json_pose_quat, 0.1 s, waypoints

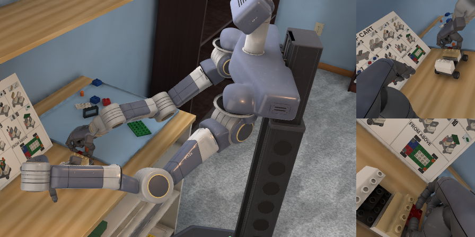R 557 41 53, 1 -9 -100, 95 -32 4, 8, tips 18 31 106, 18 62 107, 7 45 64, -10 43 57, -22 42 51. L 582 337 171, -11 -34 -94, -50 83 -24, 96, tips 15 12 123, 21 -106 124, 4 -106 125, -13 -107 122, -28 -104 102. Base. Camera 258 1388 1098, -1 -85 -53, -99 -5 11
{"right": {"position": [0.557, 0.041, 0.053], "rotation": [0.040, 0.813, 0.581, -0.025], "gripper": 0.008, "thumb": [0.018, 0.031, 0.106], "index": [0.018, 0.062, 0.107], "middle": [0.007, 0.045, 0.064], "ring": [-0.010, 0.043, 0.057], "little": [-0.022, 0.042, 0.051]}, "left": {"position": [0.582, 0.337, 0.171], "rotation": [0.096, 0.245, -0.953, 0.152], "gripper": 0.096, "thumb": [0.015, 0.012, 0.123], "index": [0.021, -0.106, 0.124], "middle": [0.004, -0.106, 0.125], "ring": [-0.013, -0.107, 0.122], "little": [-0.028, -0.104, 0.102]}, "base": [0.000, 0.000, 0.000]}

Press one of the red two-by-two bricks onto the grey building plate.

{"right": {"position": [0.555, 0.038, 0.039], "rotation": [0.048, 0.812, 0.580, -0.048], "gripper": 0.000, "thumb": [0.018, 0.040, 0.103], "index": [0.019, 0.052, 0.103], "middle": [0.007, 0.045, 0.063], "ring": [-0.010, 0.043, 0.056], "little": [-0.021, 0.041, 0.051]}, "left": {"position": [0.583, 0.337, 0.170], "rotation": [0.095, 0.248, -0.953, 0.147]}, "base": [0.000, 0.000, -0.001]}
